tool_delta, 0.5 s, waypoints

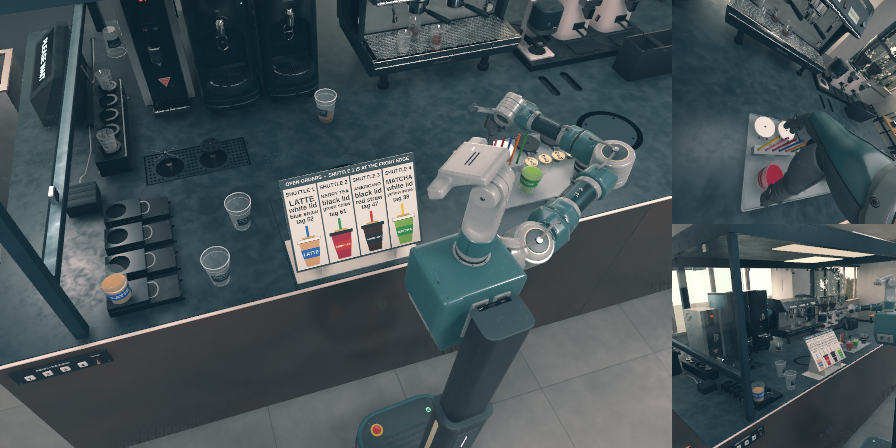R 498 1164 1346, -1 100 0, 16 0 99, 96, tips 15 -12 123, 23 106 124, 6 106 126, -10 40 66, -21 39 60. Base. Camera 1438, 0 77 64, 100 0 0

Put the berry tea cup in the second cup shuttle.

R501500500500500500500t500500500i500500500m500500500r500500500l500500500 B489482462
